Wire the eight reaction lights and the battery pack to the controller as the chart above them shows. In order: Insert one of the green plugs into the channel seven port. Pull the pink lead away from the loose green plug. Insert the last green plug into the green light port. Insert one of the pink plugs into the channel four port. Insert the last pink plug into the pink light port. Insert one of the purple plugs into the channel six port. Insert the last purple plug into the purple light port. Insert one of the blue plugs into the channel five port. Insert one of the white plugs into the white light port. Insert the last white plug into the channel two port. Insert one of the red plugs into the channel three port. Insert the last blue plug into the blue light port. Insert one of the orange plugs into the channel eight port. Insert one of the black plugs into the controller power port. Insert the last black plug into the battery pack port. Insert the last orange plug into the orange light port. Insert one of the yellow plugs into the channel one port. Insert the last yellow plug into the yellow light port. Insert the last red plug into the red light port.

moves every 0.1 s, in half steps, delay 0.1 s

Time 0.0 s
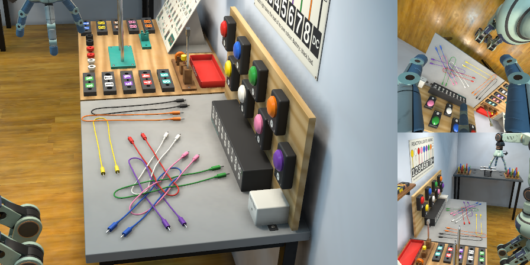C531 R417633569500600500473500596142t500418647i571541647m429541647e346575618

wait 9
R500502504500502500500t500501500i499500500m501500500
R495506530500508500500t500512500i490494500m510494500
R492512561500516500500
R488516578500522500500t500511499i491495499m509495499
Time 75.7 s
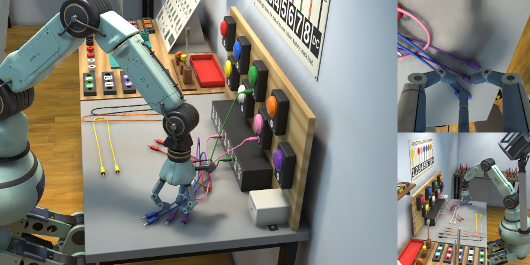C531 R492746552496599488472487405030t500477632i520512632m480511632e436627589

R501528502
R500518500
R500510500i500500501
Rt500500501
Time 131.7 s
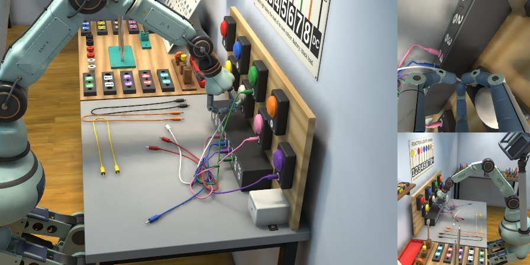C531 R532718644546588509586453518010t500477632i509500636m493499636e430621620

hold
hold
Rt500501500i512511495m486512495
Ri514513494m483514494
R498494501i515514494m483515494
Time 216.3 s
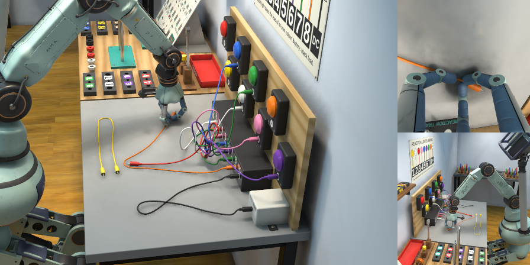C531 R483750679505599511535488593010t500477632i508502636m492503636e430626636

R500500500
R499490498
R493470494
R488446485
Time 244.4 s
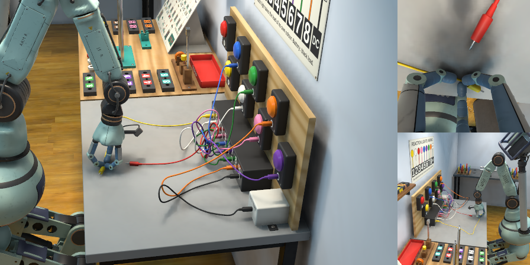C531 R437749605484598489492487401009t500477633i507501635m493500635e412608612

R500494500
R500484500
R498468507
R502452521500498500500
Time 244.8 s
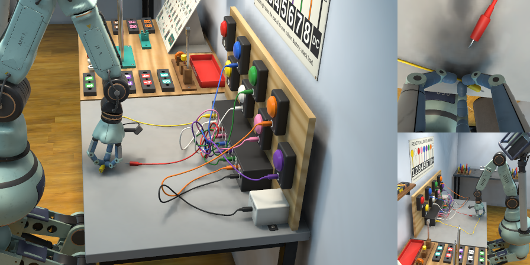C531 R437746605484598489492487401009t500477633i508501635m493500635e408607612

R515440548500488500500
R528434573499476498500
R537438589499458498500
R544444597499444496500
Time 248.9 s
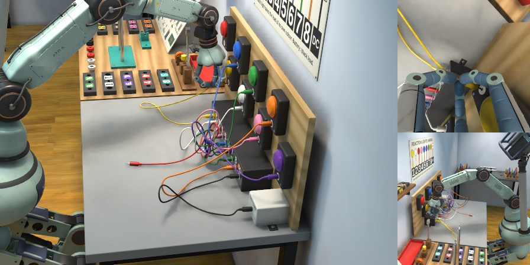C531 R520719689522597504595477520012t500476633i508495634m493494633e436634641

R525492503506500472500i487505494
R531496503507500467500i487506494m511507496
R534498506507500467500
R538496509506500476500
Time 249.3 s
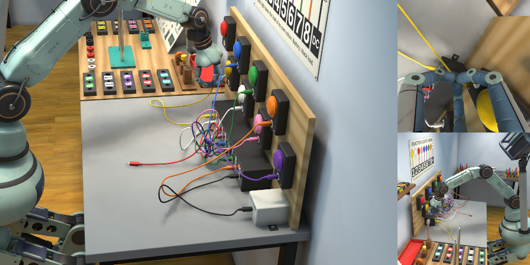C531 R523718689542591508589458519019t500474633i509490631m493489631e432629639

R538496509
R537498507
hold
hold
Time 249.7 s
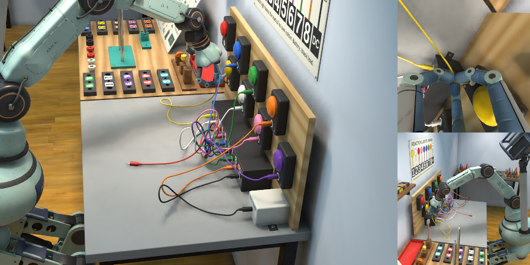C531 R524717689545589509587455518022t500473632i509487629m493486629e431628639

hold
R526506505500498500500
R517508504500494504500
R503512503497490514500
R493510503494486524500
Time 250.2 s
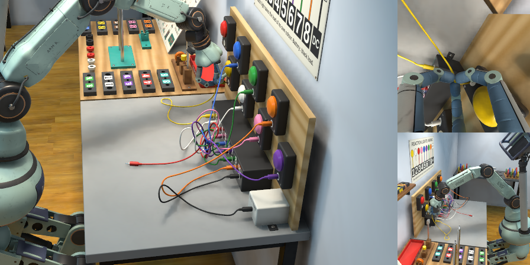C531 R523718689541591509588458521020t500474633i509489630m492488630e432629639

R486510503493484526500
R482508503494484524500
R481504501495488521500
R485502500495492515500
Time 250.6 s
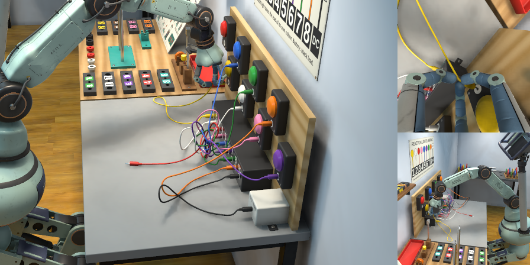C531 R519719690523597508591476532009t500477633i508500635m493498634e435633640

R492500501497496508500
hold
hold
hold
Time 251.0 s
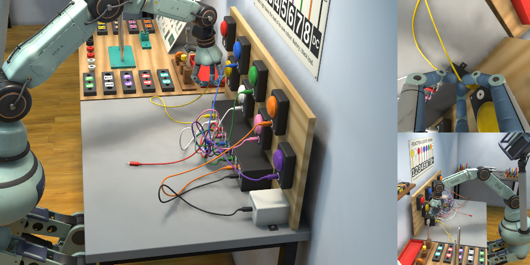C531 R517719690518598507592481535009t500477633i508500635m493498635e436634640

R501494497
R500490496
R500488494
R500490496
R501494497
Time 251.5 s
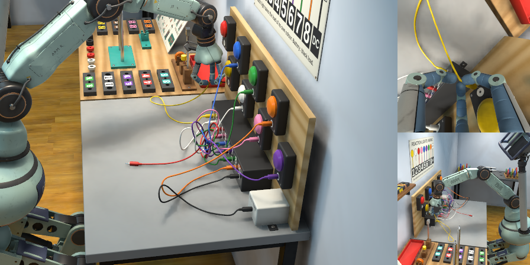C531 R517718689518598507592481535009t500477633i508500635m493498635e436633640

hold
hold
hold
R503496503
R506494504
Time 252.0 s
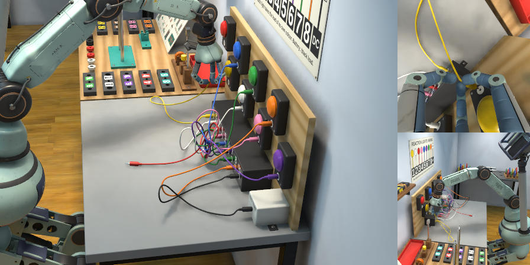C531 R518717689518598507592481535009t500477633i508500635m493498635e436633640

R509500501
R512506497
R512510497
R512510497
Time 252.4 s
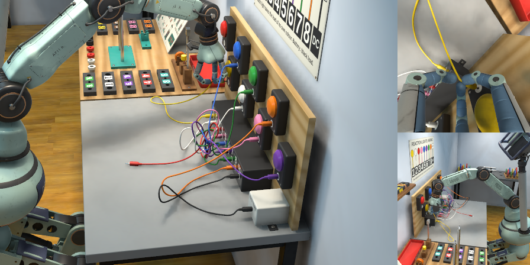C531 R520718689518598507592481535009t500477633i508500635m493498635e437635640

R508506499
R507504502
R507502502500502500500
R509502501500504500500
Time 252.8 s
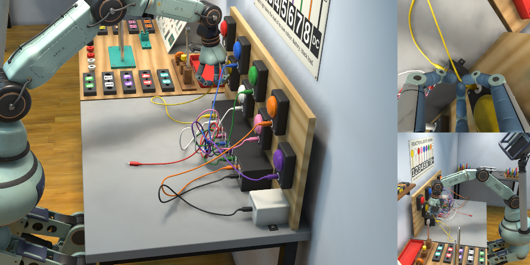C531 R521718689518598507592481535009t500477633i508500635m493497634e438637641

hold
hold
hold
hold
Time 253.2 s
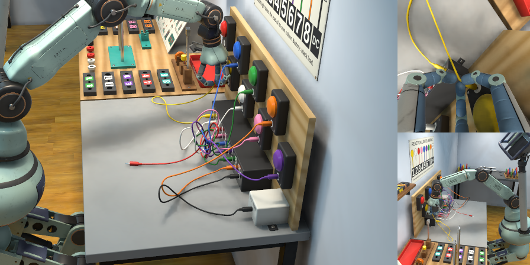C531 R522719689518598506592481533009t500477633i508499635m493497634e439637641

R509500501505508481500
R517500500511516463500
R520496501513516461500
R526496505510516466500
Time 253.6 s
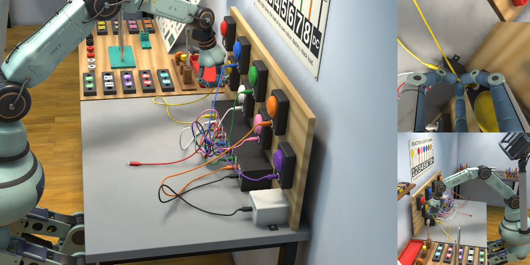C531 R524719689537592510589462524012t500477633i509495633m493494633e433630638

R528496506506512478500
R528498506i486505494
Ri486506494
hold
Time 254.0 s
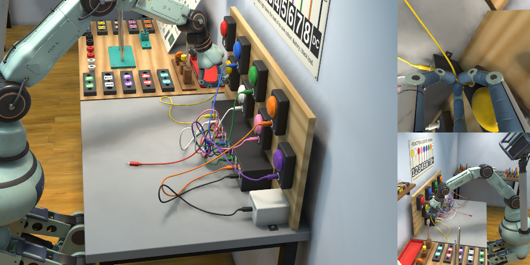C531 R526718689545589510587454518017t500475632i509491632m493491632e432629639

R522498502501502497500
hold
hold
R506498500
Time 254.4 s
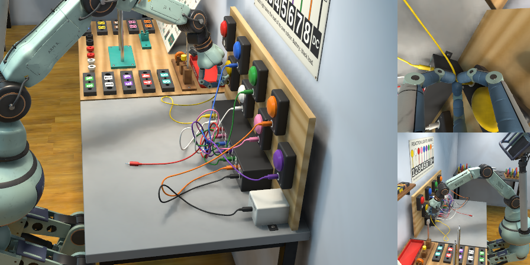C531 R526718689545589509587454518017t500475632i509491632m493490631e432629639

R493500498
R488500496
R486500497
R490500497
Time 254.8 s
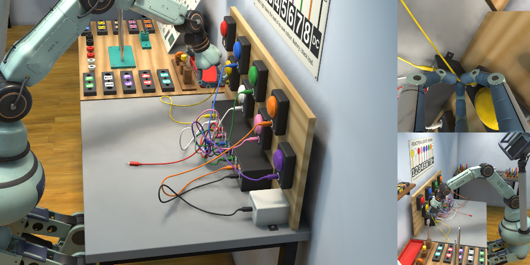C531 R524719689546588510587453517010t500477633i509499635m493498635e430627638

hold
hold
hold
Ri513511496m485513496
Ri515513495m483515495
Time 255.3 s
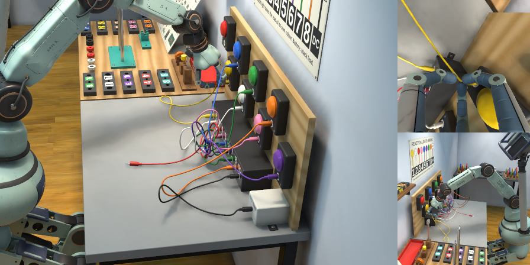C531 R523719689546588510587453517011t500477633i510502634m492501634e430626638

R500494500i516514495m482516495
R500492500i507506500m493505500
R496482500i500501502m500499502
R486468497i497498503m503497503
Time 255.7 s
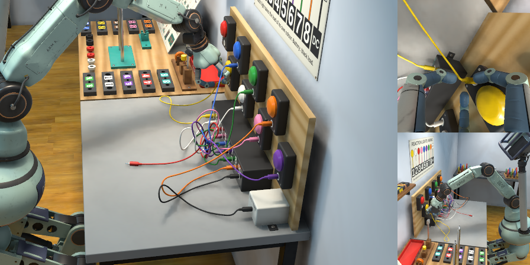C531 R523716689546588510587453517035t500477633i523514631m477514631e429625637

R470452495i497498501
R458446491
R454466481498502501500m501499500
R455498473499510503500
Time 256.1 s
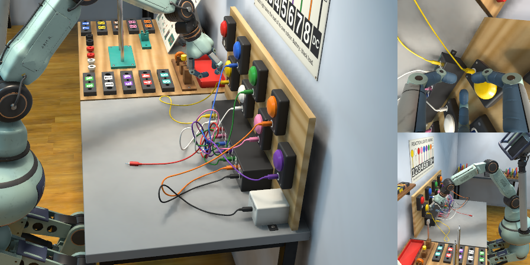C531 R515707686546588509586453517030t500477633i520512633m480512633e422618633

R453512467500532504500
R448514465501556508500
R445514464501566508500
R448514465501566508500
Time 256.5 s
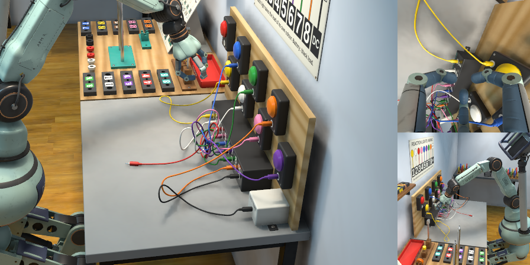C531 R504710678543590494589457486030t500478633i520512633m480512633e417615632

R447514463502568510500
R447516463502570510500
R449514462504568509500
R450514460506568509500
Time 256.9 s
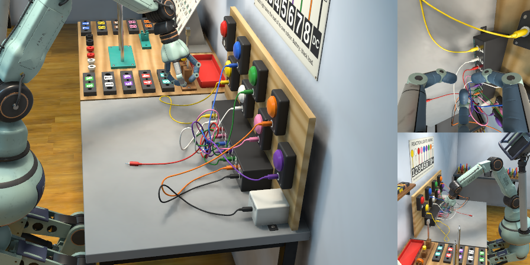C531 R492713669530593477573463443030t500478633i520512632m480511633e416614632

R451516457507568506500
R455518455507568506500
R458516452507568506500
R460516447507568506500
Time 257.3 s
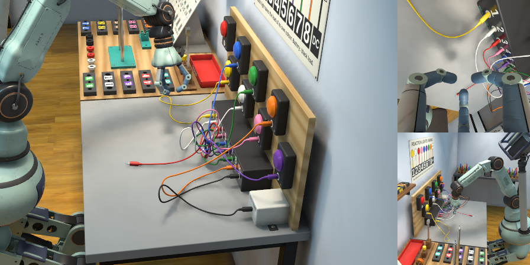C531 R481717659513595471536469412030t500478633i520512632m480511633e415613630

R465516445508568503500
R467518442507568502500
R472520440509568501500
R476518439508566499500
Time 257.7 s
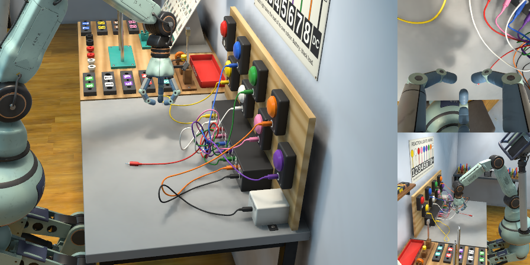C531 R474721647497597475488475404030t500478633i520512632m480511633e414611624

R479518435508566499500
R481518434507566497500
R483518434507568497500
R482518436507568495500
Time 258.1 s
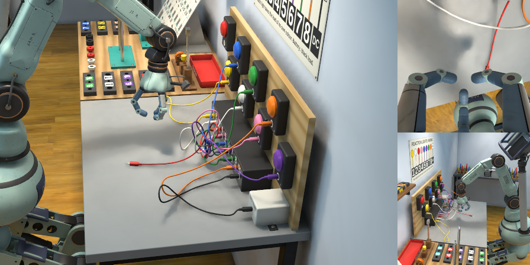C531 R469725633489598485442481421030t500478633i520512632m480511633e412609618

R482518436504566494500
R481520434504564494500
R482520436504558494500
R482520436502548495500
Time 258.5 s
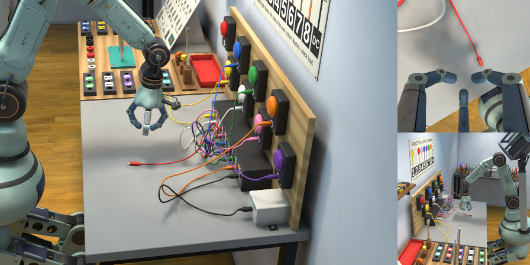C531 R465729619488599495411487456030t500478633i520512632m480511633e410608613

R484520444499528498500
R485520452
R491518465
R494514479
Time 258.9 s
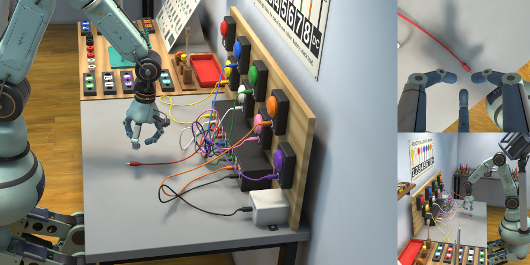C531 R462733609488599496406488468030t500478633i520512632m480511633e410608611

R496508491
hold
hold
R500500500
R502504499
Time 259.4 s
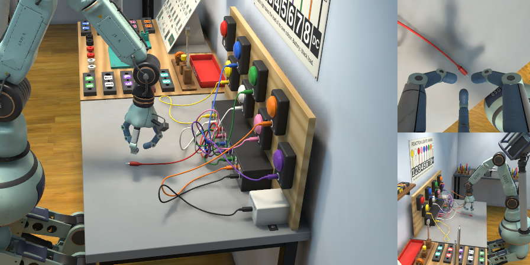C531 R462734608488599496406488468030t500478633i520512632m480511633e411608611

R505518502
R508534503
R510546505
R509550505
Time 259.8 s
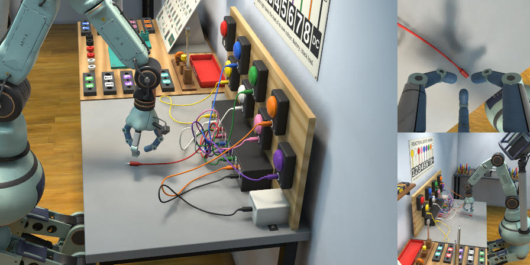C531 R463739608488599496406487468030t500478633i520512632m480511633e416611611

R506546504
R505538502
R503528501
R500520500
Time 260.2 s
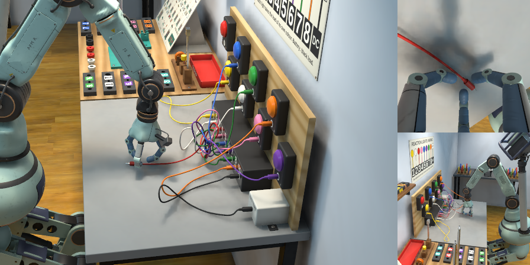C531 R464749609488599496406487467030t500478633i520512632m480511633e423615612

hold
R498504501t500499501
hold
hold
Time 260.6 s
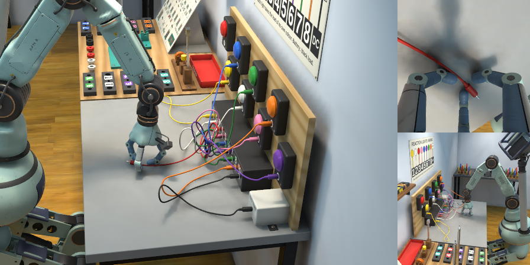C531 R464750609489599496406488467029t500478632i520512632m480511633e424615612

Ri492496502m508496502
hold
Ri492496502m508496502
Ri491494500m508495501
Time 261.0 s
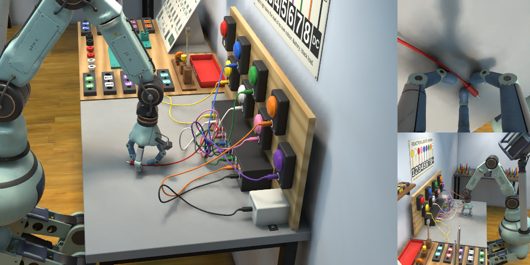C531 R464750609489599496406488467021t500478632i514509634m486508634e424615612

Rt500498501i492494500m508495501
Ri492495501m508495501
Rt500499501i491495500m508495500
Ri491495498m509496498
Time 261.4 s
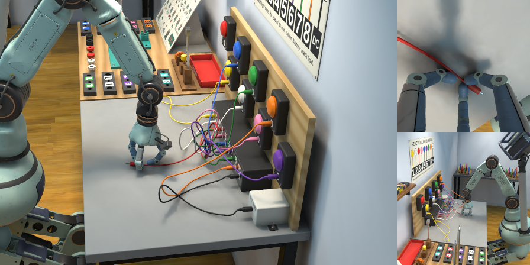C531 R464750609489599496406488467012t500477633i509504636m492503636e423615612

Ri491496497
hold
hold
R502502499
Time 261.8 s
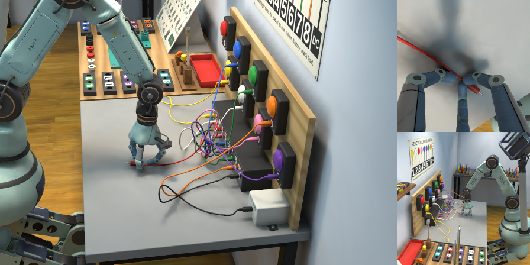C531 R464749609488599496406488467010t500476634i508503637m493501637e423615612

R500494500
R497486503
R493478509
R490470519i492498496
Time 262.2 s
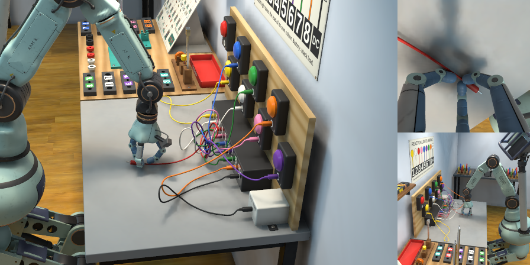C531 R463747610489599496406488468010t500476633i508502638m492500638e421613612

R489466526500498500500
R489466532500482500500
R487468537500462500500
R486468540500442500500
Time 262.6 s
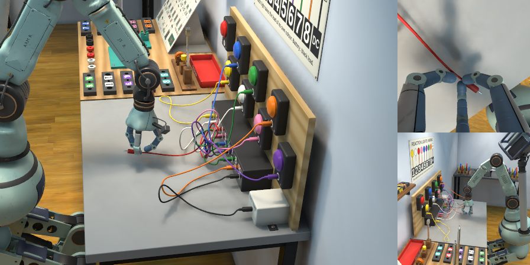C531 R461739616490599494412488455010t500476633i507501638m492500638e413609614

R486470540501428502500
R486472540501422502500
R488472541500422500500
R489472543500422500500
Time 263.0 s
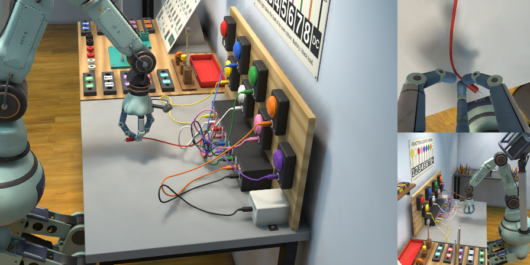C531 R458733625494599489450488414010t500476633i507501638m492500638e406606615

R489474543501422502500
R492474544501422502500
R496476545500422500500
R499476546500420500500
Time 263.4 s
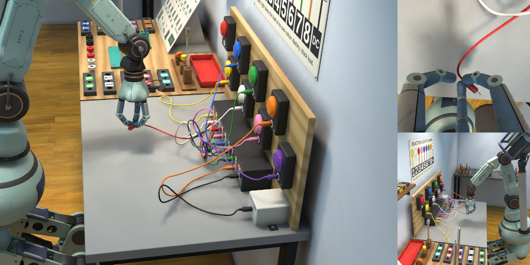C531 R456727634501599487506487401010t500476633i507502638m492500638e400604615

R499476546501422502500
R502476544501422502500
R505478545502422499500
R507480546502422499500
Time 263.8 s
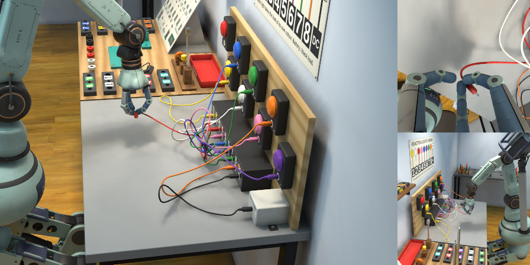C531 R457722644508599490561488422010t500476633i507502638m492499638e397603614

R509482544500422500500
R510482543500422500500
R511482545500422500500
R511482545501422502500
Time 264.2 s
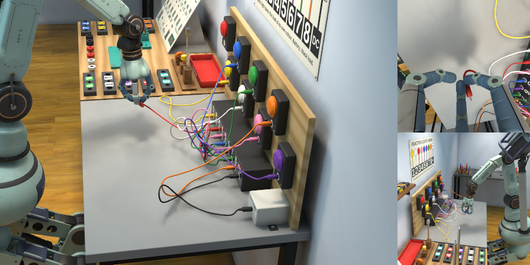C531 R459718654512599496594487469007t500476633i505503638m495498636e397603615

R513482544500422500500
R513482544500420500500
R513482544500422500500
R516482545500422500500
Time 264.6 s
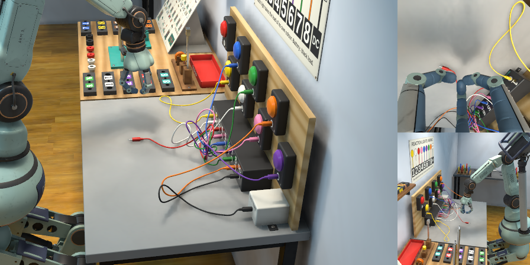C531 R462714664512599503596488527007t500477633i506503638m495498636e399604616

R516482545500422500500
R517482543500420500500
R518480540500420500500
R519480542500420500500
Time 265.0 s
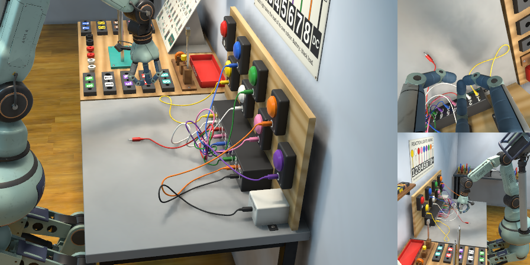C531 R465710674508599509564488576007t500477633i506503638m495498636e402605620

R521480541500422500500
R522480541500420500500
R522480541500422500500
R525480542500422500500
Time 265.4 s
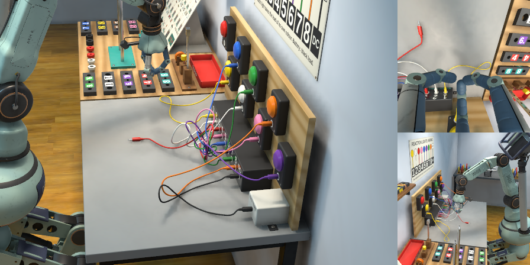C531 R470705683502599512511488599007t500477633i506503638m495498636e408608624

R524480540500424500500
R523480536500438500500
R524480534502458499500
R519486527502478499500
